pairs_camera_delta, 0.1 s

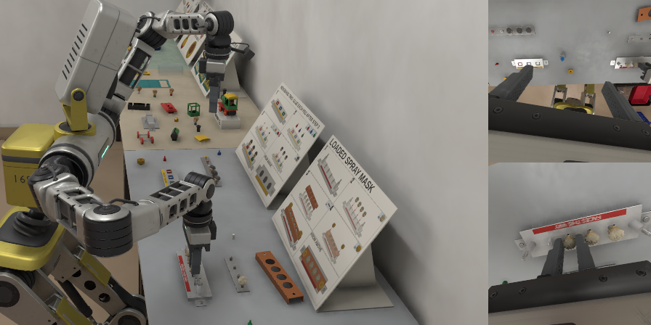R -118 245 1432, -7 91 41, -24 -42 88, 20. L -80 -167 1624, -8 91 41, -2 41 -91, 110. Base. Camera 864, 7 -91 -41

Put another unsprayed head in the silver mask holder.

R: position x=+0 y=+0 z=+0 rotation rx=+0.0 ry=+0.1 rz=-0.1 grip=+15
